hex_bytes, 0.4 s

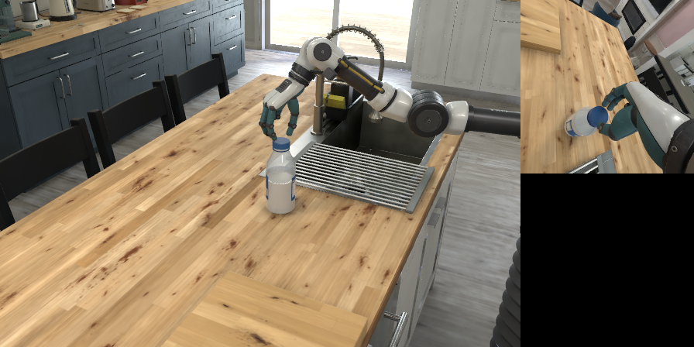R 51 564 1264, 1 100 0, -91 1 -42, 31, tips 15 24 124, 24 70 126, 6 69 125, -10 40 66, -22 39 60. Camera 1710, 0 48 88, 100 1 0

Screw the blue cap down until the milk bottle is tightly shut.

7FD8047FA7FD7F87BCAE3800800800800800800800800800800800800800800800
